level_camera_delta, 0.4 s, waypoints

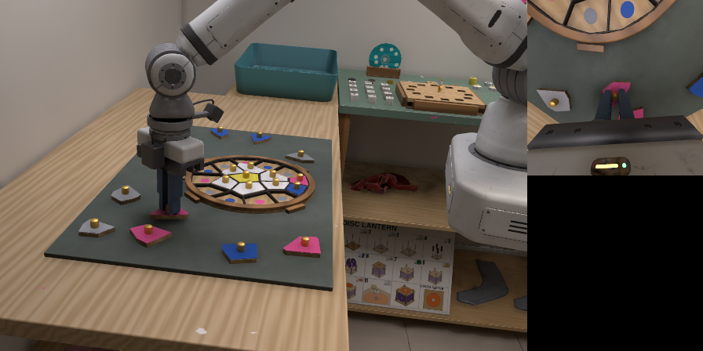R -127 412 825, 0 100 0, 75 0 -66, 11. Camera 447, 3 39 92, 100 -7 0

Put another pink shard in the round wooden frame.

R509459518500475500489
